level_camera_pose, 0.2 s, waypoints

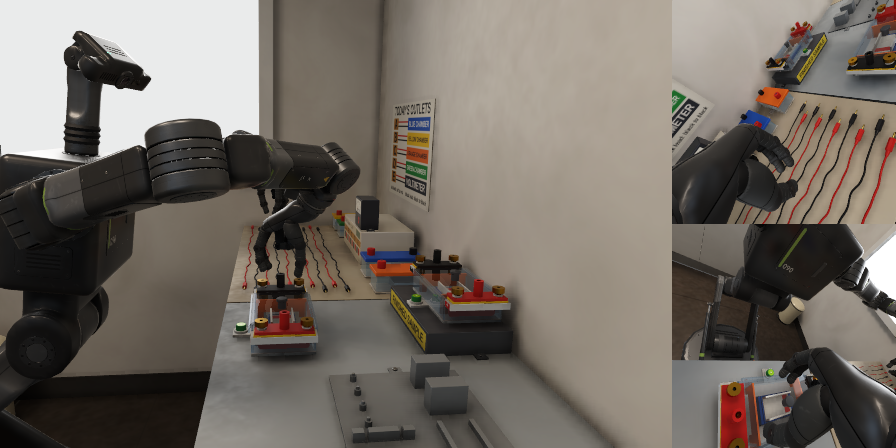R -98 267 919, 1 100 2, -87 -1 50, 60, tips 15 9 124, 24 84 125, 6 84 125, -10 40 66, -22 39 59. L -188 249 1471, 0 100 0, -92 0 39, 16, tips 15 -31 125, 24 -62 126, 6 -62 125, -10 -41 66, -21 -39 59. Base. Camera 442, 0 19 98, 100 -3 0
R476567480501600502413499550060t500500500i500500500m500500500r500500500l500500500 L453562618500600500408500539016t500500500i500500500m500500500r500500500l500500500 B500500500

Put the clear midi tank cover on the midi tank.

R476559467501600502433499575060l501500500 Lt500499500i500501500m500501500r500500499 B499499500
